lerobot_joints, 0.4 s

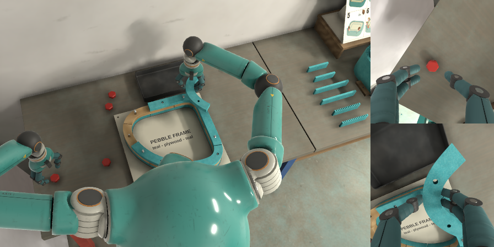R joints 83 48 -63 80 -97 92 -27, 547 -185 123, 0 -1 -100, -26 -97 1, 31, tips 0 -24 145, 12 23 147, -12 23 146. L joints 75 102 -87 125 -92 61 -8, 326 396 72, 0 -1 -100, 65 -76 1, 48, tips 0 33 146, 12 -32 147, -12 -32 146. Torso joints 473. Base. Camera -299 106 1325, 49 -16 -86, -25 -97 4
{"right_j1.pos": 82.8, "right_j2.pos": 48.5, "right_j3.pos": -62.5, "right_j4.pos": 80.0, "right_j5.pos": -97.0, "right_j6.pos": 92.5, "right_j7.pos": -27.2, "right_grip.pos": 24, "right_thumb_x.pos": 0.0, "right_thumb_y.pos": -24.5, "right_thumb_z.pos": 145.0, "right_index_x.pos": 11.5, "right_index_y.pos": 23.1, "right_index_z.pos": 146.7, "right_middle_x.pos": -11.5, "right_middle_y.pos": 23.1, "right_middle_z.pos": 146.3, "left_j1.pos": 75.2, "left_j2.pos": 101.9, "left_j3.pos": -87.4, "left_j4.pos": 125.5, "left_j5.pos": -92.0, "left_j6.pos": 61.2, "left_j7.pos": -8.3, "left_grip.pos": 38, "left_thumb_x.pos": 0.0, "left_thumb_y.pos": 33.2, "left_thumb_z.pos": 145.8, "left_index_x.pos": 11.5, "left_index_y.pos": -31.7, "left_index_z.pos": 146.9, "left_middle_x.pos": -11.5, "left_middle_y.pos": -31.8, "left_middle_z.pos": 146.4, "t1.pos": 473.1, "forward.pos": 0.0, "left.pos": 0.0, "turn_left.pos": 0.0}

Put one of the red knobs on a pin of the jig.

{"right_j1.pos": 86.0, "right_j2.pos": 37.9, "right_j3.pos": -63.8, "right_j4.pos": 80.2, "right_j5.pos": -98.2, "right_j6.pos": 93.6, "right_j7.pos": -7.3, "right_grip.pos": 12, "right_thumb_x.pos": 0.0, "right_thumb_y.pos": -8.6, "right_thumb_z.pos": 139.5, "right_index_x.pos": 11.5, "right_index_y.pos": 10.1, "right_index_z.pos": 142.8, "right_middle_x.pos": -11.5, "right_middle_y.pos": 12.0, "right_middle_z.pos": 142.6, "left_j1.pos": 75.2, "left_j2.pos": 101.9, "left_j3.pos": -87.4, "left_j4.pos": 125.5, "left_j5.pos": -92.0, "left_j6.pos": 61.2, "left_j7.pos": -8.4, "left_grip.pos": 38, "left_thumb_x.pos": 0.0, "left_thumb_y.pos": 33.3, "left_thumb_z.pos": 145.8, "left_index_x.pos": 11.5, "left_index_y.pos": -31.8, "left_index_z.pos": 146.8, "left_middle_x.pos": -11.5, "left_middle_y.pos": -31.8, "left_middle_z.pos": 146.4, "t1.pos": 473.1, "forward.pos": -0.1, "left.pos": -0.1, "turn_left.pos": 0.0}
